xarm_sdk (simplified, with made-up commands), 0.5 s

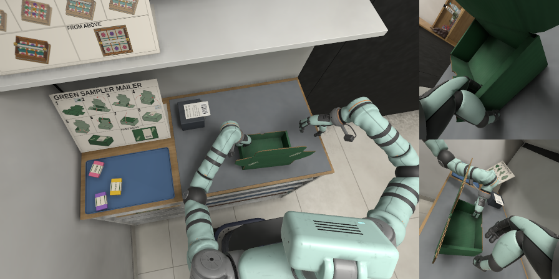R 468 -227 212, -12 4 -99, 57 82 -3, 39, tips 13 14 104, 18 65 105, 4 65 105. L 528 12 23, 9 19 -98, -4 98 18, 11, tips 12 -27 103, 17 -49 103, 3 -52 104. Base. Camera 164 220 1060, 37 -7 -93, -18 -98 0
right.set_servo_cartesian([468.4, -226.8, 211.8, -178.0, -6.9, 145.2])
right.set_gripper_position(407)
right.move_thumb(13.1, 13.7, 104.3)
right.move_index(17.8, 65.0, 105.1)
right.move_middle(3.6, 64.9, 105.2)
left.set_servo_cartesian([528.1, 12.3, 23.2, 169.4, 5.6, -178.6])
left.set_gripper_position(113)
left.move_thumb(12.3, -27.1, 103.3)
left.move_index(17.1, -49.3, 103.2)
left.move_middle(3.4, -51.6, 104.4)
base.move(0.0, 0.0, 0.0)

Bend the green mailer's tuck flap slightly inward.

right.set_servo_cartesian([423.9, -225.1, 237.9, -176.2, -9.9, 106.9])
right.set_gripper_position(405)
right.move_thumb(13.0, 13.9, 104.3)
right.move_index(17.7, 65.1, 104.9)
right.move_middle(3.6, 64.2, 105.3)
left.set_servo_cartesian([528.8, 13.0, 15.6, 169.0, 5.8, -178.5])
left.set_gripper_position(85)
left.move_thumb(12.7, -30.3, 102.8)
left.move_index(17.2, -51.4, 104.2)
left.move_middle(3.4, -52.3, 104.6)
